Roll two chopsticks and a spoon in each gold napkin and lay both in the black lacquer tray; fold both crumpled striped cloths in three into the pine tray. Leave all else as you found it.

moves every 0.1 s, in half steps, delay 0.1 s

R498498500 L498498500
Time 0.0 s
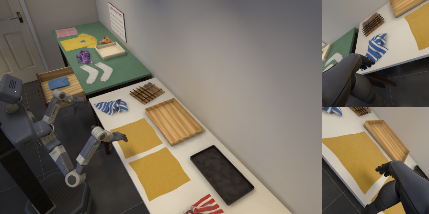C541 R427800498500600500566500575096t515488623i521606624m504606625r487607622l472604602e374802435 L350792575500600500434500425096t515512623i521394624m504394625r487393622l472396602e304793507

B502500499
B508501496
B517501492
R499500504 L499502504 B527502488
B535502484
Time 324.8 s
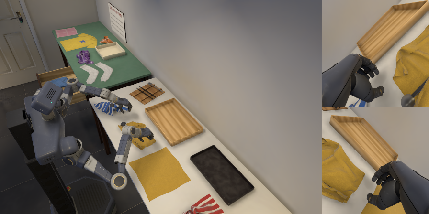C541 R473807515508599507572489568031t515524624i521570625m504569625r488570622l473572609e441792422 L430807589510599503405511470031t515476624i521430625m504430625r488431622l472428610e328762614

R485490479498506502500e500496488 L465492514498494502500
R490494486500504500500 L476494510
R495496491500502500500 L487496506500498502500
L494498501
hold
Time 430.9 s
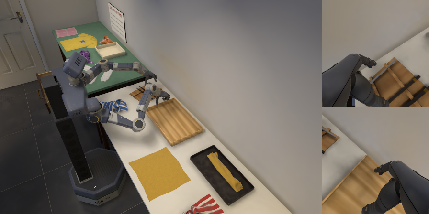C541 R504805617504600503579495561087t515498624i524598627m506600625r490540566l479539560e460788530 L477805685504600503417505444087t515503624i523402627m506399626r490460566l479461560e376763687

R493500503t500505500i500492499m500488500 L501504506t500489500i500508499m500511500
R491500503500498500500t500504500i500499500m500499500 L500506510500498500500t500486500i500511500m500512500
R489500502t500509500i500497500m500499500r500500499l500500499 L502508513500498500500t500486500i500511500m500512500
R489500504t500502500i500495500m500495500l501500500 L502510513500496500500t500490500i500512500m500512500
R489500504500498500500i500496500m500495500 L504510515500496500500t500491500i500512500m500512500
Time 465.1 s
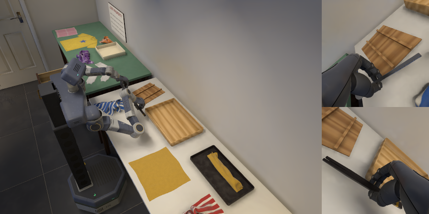C541 R457817607500600500586500550011t515532624i524558625m506558625r490543556l478542551e458798526 L420812671500600500414500449005t516465625i524445626m507444625r490458556l478458551e320771674

B497490500
B497490500
B496491500
B497490500
Ri498492497 B497490500
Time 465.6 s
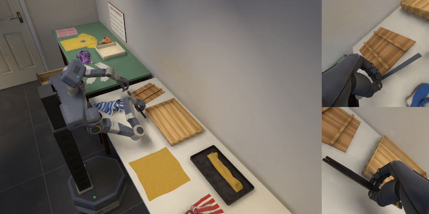C541 R458817602500600500586500550011t515532624i524558625m506558625r490543556l478542551e459798521 L421812666500600500414500449005t516465625i524445626m507444625r490458556l478458551e321771669

Lt503484494i499508497 B497491500
B497492500
B497492500
B498493500
B498494500
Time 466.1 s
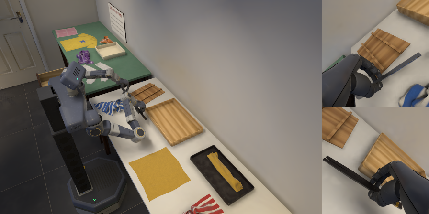C541 R459817597500600500586500550011t515532624i523558625m506558625r490543556l478542551e460798516 L422812661500600500414500449005t516465624i525445626m507444626r490458556l478458551e322771664

B499495500
B499496500
hold
B499499500
hold
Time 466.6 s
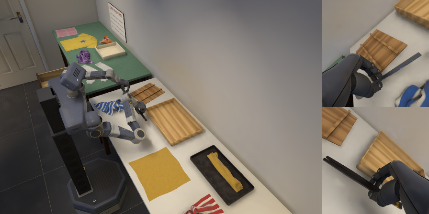C541 R460817594500600500586500550011t515532624i523558625m506558625r490543556l478542551e461798513 L422812659500600500414500449005t516465624i525445626m507444626r490458556l478458551e322771661

B499498500
B499497500
B499495500
B498494500
Rt501515495 B498493500
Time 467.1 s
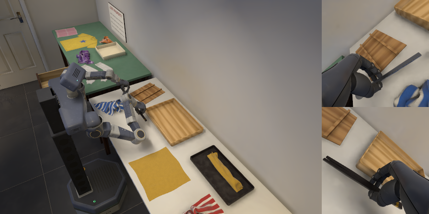C541 R460817593500600500586500550011t515532624i523558625m506558625r490543556l478542551e461798512 L422812657500600500414500449005t516465624i525445626m507444626r490458556l478458551e323771660

B498493500
B497492501
B497491501
B497491500
B497490499
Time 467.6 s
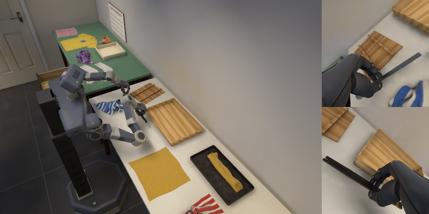C541 R460817589500600500586500551011t515532624i523558625m506558625r490543556l478542551e462798508 L423812653500600500414500449005t516465624i525445626m507444626r490458556l478458551e323771655

B496490500
B497490500
B497491500
B497491500
B497492500
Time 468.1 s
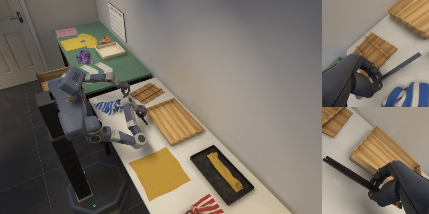C541 R462817583500600500586500550011t515532624i523558625m506558625r490543556l478542551e463798502 L424812647500600500414500449005t516465624i525445626m507444626r490458556l478458551e325771650

B498492500
B498493500
B498494500
B498496500
B499497500
